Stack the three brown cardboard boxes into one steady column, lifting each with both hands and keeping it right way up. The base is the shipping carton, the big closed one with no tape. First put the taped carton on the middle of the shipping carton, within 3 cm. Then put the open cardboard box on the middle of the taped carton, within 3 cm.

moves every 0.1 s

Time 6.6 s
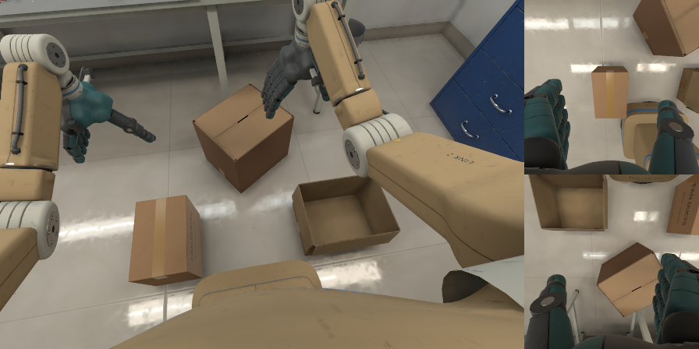C562 R531630386500600500401500483157t500404681i543593684m514593684r486593684l457593684e559592312 L397640352500600499599500516156t500597680i543407683m514407683r486407683l457407683e405597273 E491561

R501498499 L501498499
Lt500490505i500505502m500505502r500505502l500505502
Lt500459513i500517507m500517507r500517507l500517507
Lt500416511i500553513m500553513r500553513l500553513
Lt500382491i500567510m500567510r500567510l500567510
Lt500388474i500560505m500560505r500560505l500560505
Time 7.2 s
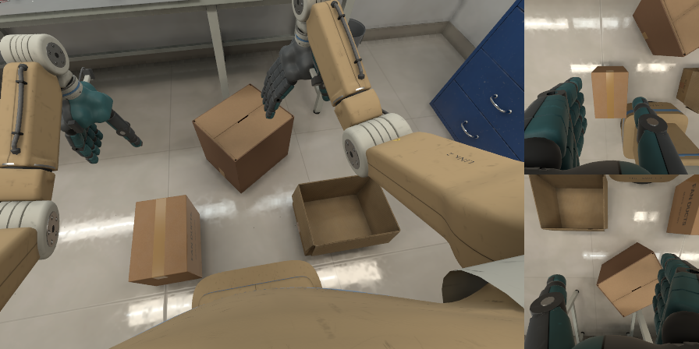C562 R531630386500600500401500483157t500404681i543593684m514593684r486593684l457593684e559592312 L397640352500600499599500516060t500536695i543450696m514450696r486450696l457450696e404597273 E491561

Li500538499m500538499r500538499l500538499
Li500516499m500516499r500516499l500516499
Lm500507499r500507499
Lt500470481m500506499r500506499l500511498
Rt500509504i500495502m500495502r500495502l500495502 Lt500471481i500512498
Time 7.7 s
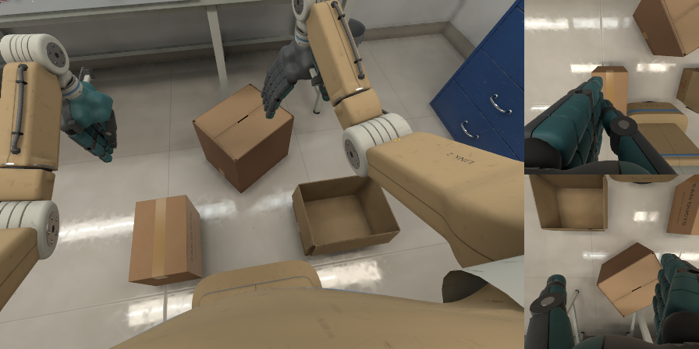C562 R531630386500600500401500483157t500404681i543593684m514593684r486593684l457593684e559592312 L397640352500600499599500516000t500487684i543474697m514474697r486474697l457474697e404597273 E491561

Rt500546513i500477509m500477509r500477509l500477509 Lt500472481m500506499r500506499
Rt500589510i500449513m500449513r500449513l500449513 Lt500472481m500506499r500506499
Rt500621488i500439510m500439510r500439510l500439510 Lt500472480i500512498l500512498
Rt500613470i500445504m500445504r500445504l500445504 Lt500473480i500512498m500504500r500504500l500512498
Rt500580467 Lt500472479
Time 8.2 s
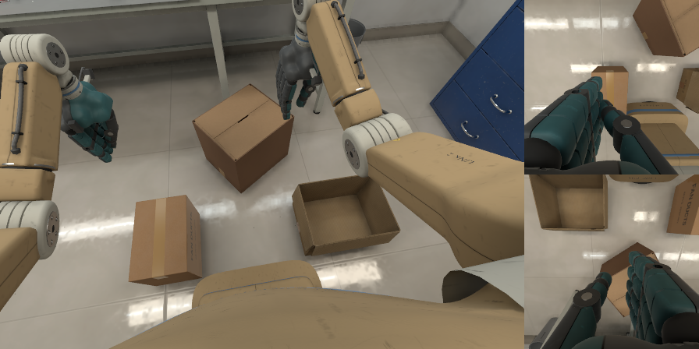C562 R531630386500600500401500483004t500503688i543533697m514533697r486533697l457533697e559592312 L397640352500600499599500516000t500486683i543473697m514473697r486473697l457473697e404597273 E491561

Ri500484499m500484499r500484499l500484499 Lt500473479m500503500r500503500
Ri500486498l500486498 Li500513498m500504500r500504500
Rt500530479 Lt500472478m500505499r500505499l500513498
R497501498498504503500t500529480m500489499r500489499 L501500495501502500500t500471477m500510499r500510499
R492505496495510506500t500529478 L502504488503505500500t500471477m500513498r500513498
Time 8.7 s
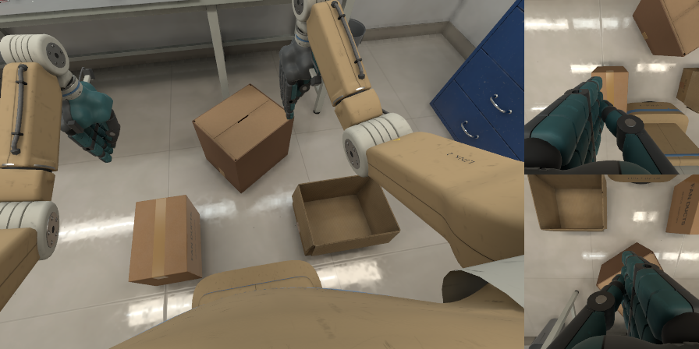C562 R530630386498600499401498486000t500517683i543529697m514529697r486529697l457529697e559591312 L397640352500600500599500515000t500485682i543473697m514473697r486473697l457473697e404597272 E491561

R487508494492516509500m500490499r500490499 L503509480505509500500t500471476m500514498r500514498
R483509491490521511500m500491499r500491499 L504511475506511500500t500474478m500505499r500505499
R481508489488523511500t500530477m500496500r500496500 L504510471506512500500t500472476m500506499r500506499
R481508488487524511500t500531475m500491499r500491499 L504509470506513500500t500474478m500507499r500507499
R480508487486524510500t500529476m500488498r500488498 L503509468506513500500m500506499r500506499
